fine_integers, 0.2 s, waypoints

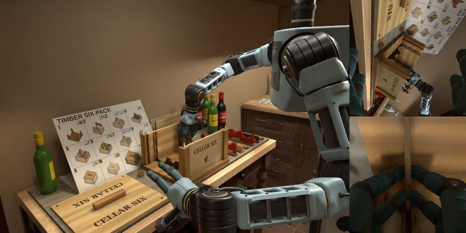R 467 -225 109, 22 -11 -97, 49 87 1, 0, tips 18 -8 130, 19 8 131, -19 8 131, -19 -8 131. L 391 332 171, 61 -73 -32, 49 3 87, 112, tips 19 66 131, 19 -66 131, -19 -66 131, -19 66 131. Base. Camera 222 889 533, 25 -93 -27, -97 -25 -3
46737,-22462,10881,7394,28020,-708,0,1848,-770,13023,1857,783,13123,-1857,766,13074,-1857,-761,13050,39115,33213,17125,16182,9924,1991,11170,1857,6610,13104,1857,-6607,13105,-1857,-6607,13105,-1857,6613,13102,0,0,0

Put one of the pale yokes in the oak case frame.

46658,-22507,6730,7370,28001,-679,0,1848,1518,11625,1857,-2615,10623,-1857,-3032,9975,-1857,2924,10062,39113,33227,17121,16181,9915,1996,11170,1857,6610,13104,1857,-6607,13105,-1857,-6607,13104,-1857,6614,13101,1,1,-1
